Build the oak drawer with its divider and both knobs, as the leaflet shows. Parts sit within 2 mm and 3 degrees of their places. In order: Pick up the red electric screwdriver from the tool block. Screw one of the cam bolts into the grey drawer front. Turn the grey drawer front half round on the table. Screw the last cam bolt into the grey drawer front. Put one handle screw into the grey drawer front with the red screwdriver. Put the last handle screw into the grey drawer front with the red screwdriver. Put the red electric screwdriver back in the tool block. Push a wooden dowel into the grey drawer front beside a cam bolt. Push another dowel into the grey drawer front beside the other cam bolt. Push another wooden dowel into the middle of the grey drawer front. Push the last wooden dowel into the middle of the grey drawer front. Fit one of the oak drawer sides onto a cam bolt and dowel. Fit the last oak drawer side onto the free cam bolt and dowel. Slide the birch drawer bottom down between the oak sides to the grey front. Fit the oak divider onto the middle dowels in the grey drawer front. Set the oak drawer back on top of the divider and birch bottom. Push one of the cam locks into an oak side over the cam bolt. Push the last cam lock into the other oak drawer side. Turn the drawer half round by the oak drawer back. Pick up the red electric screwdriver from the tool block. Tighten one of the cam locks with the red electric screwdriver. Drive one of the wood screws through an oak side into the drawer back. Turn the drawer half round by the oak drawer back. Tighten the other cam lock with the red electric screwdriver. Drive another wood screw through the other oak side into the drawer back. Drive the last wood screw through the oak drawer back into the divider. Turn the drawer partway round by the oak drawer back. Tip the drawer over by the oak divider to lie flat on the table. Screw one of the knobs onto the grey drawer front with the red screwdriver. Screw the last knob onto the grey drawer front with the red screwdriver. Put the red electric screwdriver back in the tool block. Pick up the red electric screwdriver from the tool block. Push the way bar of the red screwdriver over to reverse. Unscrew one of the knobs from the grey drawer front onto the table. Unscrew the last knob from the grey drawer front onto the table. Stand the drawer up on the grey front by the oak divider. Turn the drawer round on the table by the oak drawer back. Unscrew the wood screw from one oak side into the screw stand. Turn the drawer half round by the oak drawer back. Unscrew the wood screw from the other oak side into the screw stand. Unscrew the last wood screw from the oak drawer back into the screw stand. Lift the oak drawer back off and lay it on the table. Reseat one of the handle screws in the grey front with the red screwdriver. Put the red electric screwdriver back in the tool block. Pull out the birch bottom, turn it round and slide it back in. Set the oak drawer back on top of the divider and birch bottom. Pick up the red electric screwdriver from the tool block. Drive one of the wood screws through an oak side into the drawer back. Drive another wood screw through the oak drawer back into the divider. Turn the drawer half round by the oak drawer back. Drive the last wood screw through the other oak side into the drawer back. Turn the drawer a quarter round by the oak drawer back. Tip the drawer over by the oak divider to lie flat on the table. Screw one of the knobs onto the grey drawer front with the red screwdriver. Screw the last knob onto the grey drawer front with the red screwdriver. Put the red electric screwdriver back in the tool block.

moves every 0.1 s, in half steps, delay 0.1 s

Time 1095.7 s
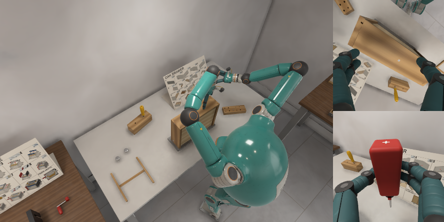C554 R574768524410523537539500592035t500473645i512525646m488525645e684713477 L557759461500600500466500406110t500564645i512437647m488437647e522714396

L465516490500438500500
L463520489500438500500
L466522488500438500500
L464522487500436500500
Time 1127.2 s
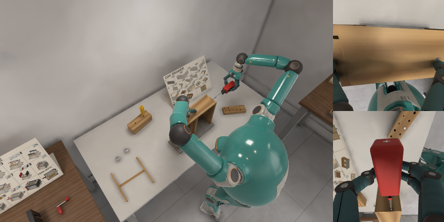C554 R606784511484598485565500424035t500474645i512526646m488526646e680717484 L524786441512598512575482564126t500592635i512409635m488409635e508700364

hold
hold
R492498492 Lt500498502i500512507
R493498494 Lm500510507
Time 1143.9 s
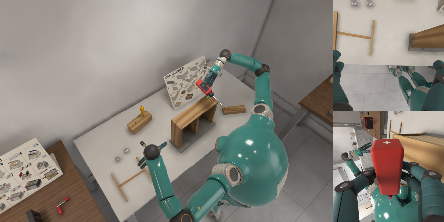C554 R551741472443550435526587543035t500474644i512526646m488526646e652746510 L475770375495592539575478562126t500592635i512409636m488409636e508731285

R474472481536478549500e478508505
R474472481536480547500
R478470480536482547500
R482470479536482547500
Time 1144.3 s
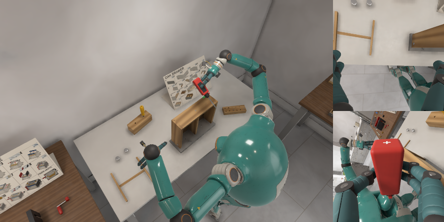C554 R546736469437546438493577564035t500474644i512526646m488526646e647748512 L475770375495592539575478562126t500592635i512409636m488409636e508731285

R489466479536484549500
R491464475536484549500
R493464476538486550500
R491466475538486550500
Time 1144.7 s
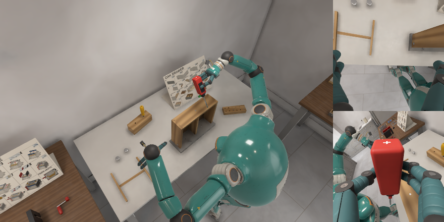C554 R543728463428537441457543579035t500474644i512526646m488526646e643751512 L475770375495592539575478562126t500592635i512409636m488409636e508731285

R493474478534486547500e487512501
R492488480532488540500
R495522485522492530500
R498552491512494517500
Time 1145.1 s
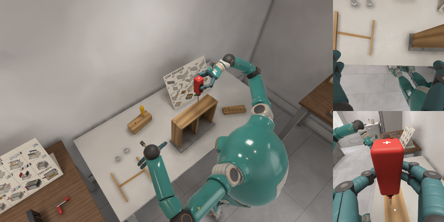C554 R541723459423528442442509581035t500474644i512526646m488526646e641754513 L475770375495592539575478562126t500592635i512409636m488409636e508731285

R500556498
R502544500
R500524500
hold
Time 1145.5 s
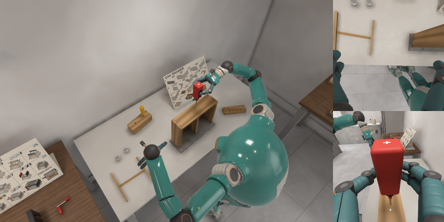C554 R541735458423525442440500580035t500474645i512526646m488526646e644762513 L475770375495592539575478562126t500592635i512409636m488409636e508731285

hold
hold
R504508501
R508518502
R508520500
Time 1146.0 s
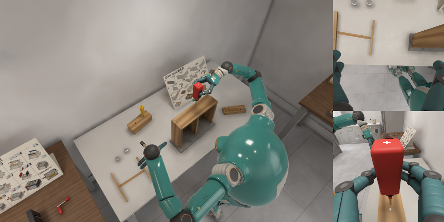C554 R541736458423525442440500580035t500474645i512526646m488526646e645763513 L475770375495592539575478562126t500592635i512409636m488409636e508731285

R506518501
R504510501
hold
hold
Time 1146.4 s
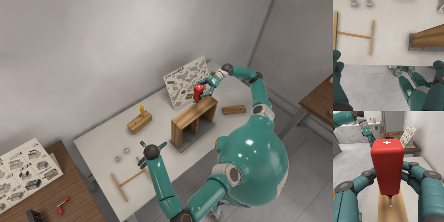C554 R542740458423525442440500580035t500474645i512526646m488526646e647765512 L475770375495592539575478562126t500592635i512409636m488409636e508731285

hold
R500500500
R500502500
R500506500
R500506500
R500506500
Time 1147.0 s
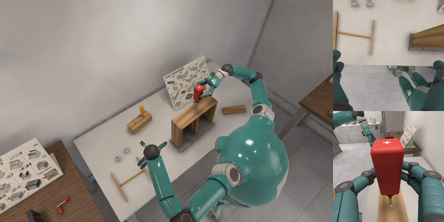C554 R542740458423526442440500580035t500474645i512526646m488526646e647765512 L475770375495592539575478562126t500592635i512409636m488409636e508731285

R502506500
R502506500
R500508500
R500498500
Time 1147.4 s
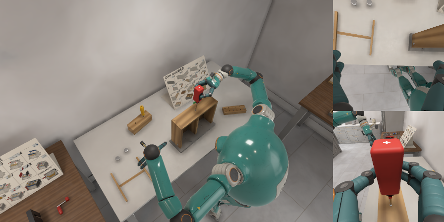C554 R542741458423525442440500580035t500474644i512526646m488526646e648766512 L475770375495592539575478562126t500592635i512409636m488409636e508731285

R500498500
R500498500500500500500
R500498500
hold
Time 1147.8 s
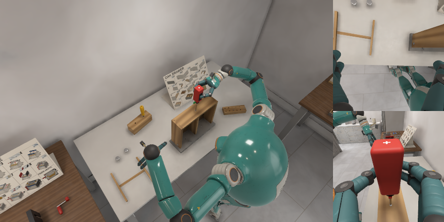C554 R542742458423525442440500580035t500474645i512526646m488526646e648766512 L475770375495592539575478562126t500592635i512409636m488409636e508731285

hold
R500500500
R500506500
R500512498
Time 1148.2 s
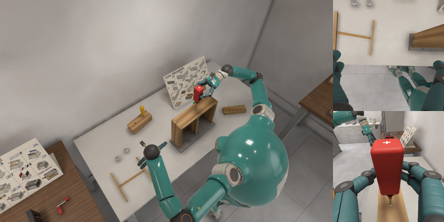C554 R542741458423525442440500580035t500474645i512526646m488526646e648766512 L475770375495592539575478562126t500592635i512409636m488409636e508731285

R500514500
R500520500
R500524502
R500526502t500542476m500464484
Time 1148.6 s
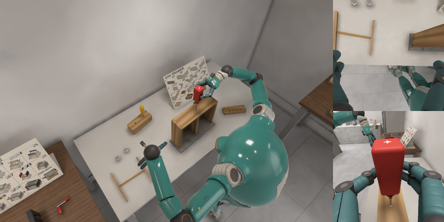C554 R542742458423524441439499579035t500475644i512526647m488526646e648768512 L475770375495592539575478562126t500592635i512409636m488409636e508731285

R498528500
R498528500
R498530500
hold
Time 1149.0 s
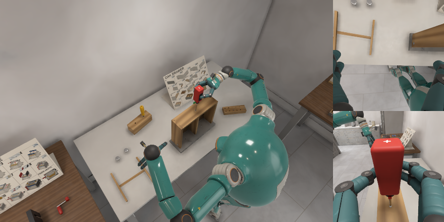C554 R542742458422523442440499580035t500474644i512526646m488526646e649768512 L475770374495592539575478562126t500592635i512409636m488409636e508731285

hold
R498530500
R498530500
R498530500
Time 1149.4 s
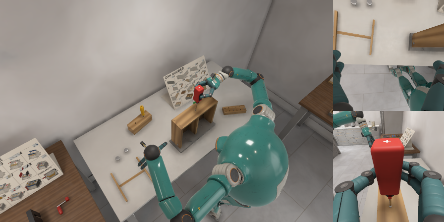C554 R542742458421522442441499581035t500474644i512526646m488526646e649768512 L475770374495592539575478562126t500592635i512409636m488409636e508731285

R498528500
hold
hold
hold
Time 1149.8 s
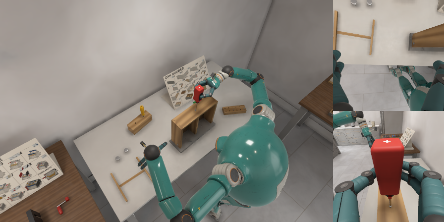C554 R542742459421522442441499581035t500474644i512526646m488526646e649768512 L475770374495592539575478562126t500592635i512409636m488409636e508731285

hold
R498530500
hold
hold
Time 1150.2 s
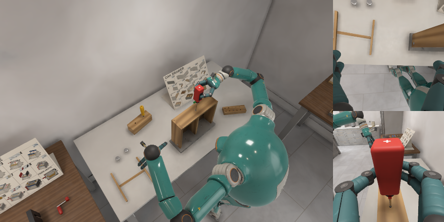C554 R542741458421522442441499581035t500474644i512526646m488526646e649767512 L475770374495592539575478562126t500592635i512409636m488409636e508731285

R496530499
hold
hold
R498532500
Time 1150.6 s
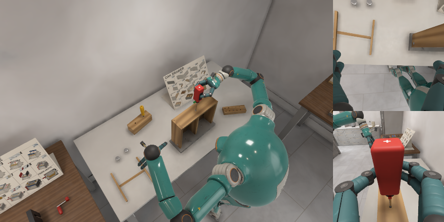C554 R542741458421522442441499580035t500474644i512526646m488526646e649767512 L475770374495592539575478562126t500592635i512409636m488409636e508731285

hold
hold
R498532500
R496528499
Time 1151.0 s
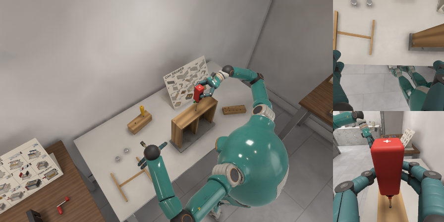C554 R542740458421522442441499580035t500474644i512526646m488526646e649767512 L475770374495592539575478562126t500592635i512409636m488409636e508731285

R496524499
R496520499
R498520500
R498520501
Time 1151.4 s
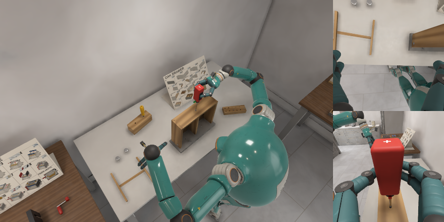C554 R542740458422523442440499580035t500474644i512526646m488526646e648766512 L475770375495592539575478562126t500592635i512409636m488409636e508731285

R498518501
R498518500
hold
hold
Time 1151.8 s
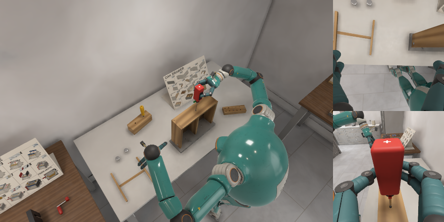C554 R542740458422523442440499580035t500474644i512526646m488526646e648766512 L475770375495592539575478562126t500592635i512409636m488409636e508731285

R498518500
hold
R498518501
hold
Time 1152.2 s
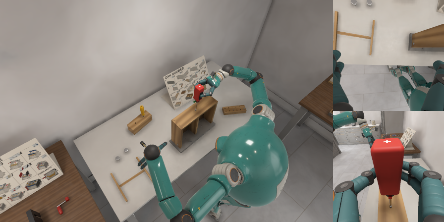C554 R542739458422523442440499580035t500474644i512526646m488526646e648766512 L475770375495592539575478562126t500592635i512409636m488409636e508731285

hold
hold
hold
hold
